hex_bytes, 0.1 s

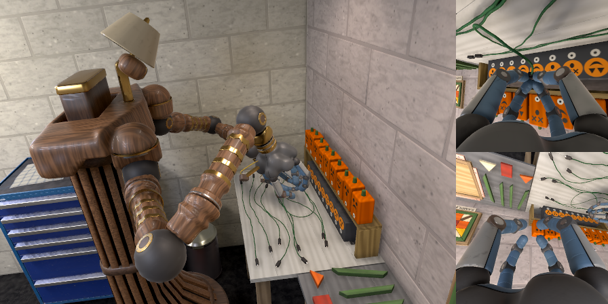R 148 574 863, 42 90 14, 38 -31 87, 35, tips 0 -28 179, 27 0 178, 0 27 178, -27 0 178. L 258 874 1334, 75 60 -29, -15 57 81, 3, tips 0 16 175, 17 -4 177, 2 -6 170, -8 3 171. Base. Camera 986, -5 44 89, 99 10 0

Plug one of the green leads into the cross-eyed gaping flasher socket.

8038037FD800800800D148008008008008008008008008008008008007BA91D83C7A678A797FFF80081A80D82780081A8007D981A7D980081A800800800
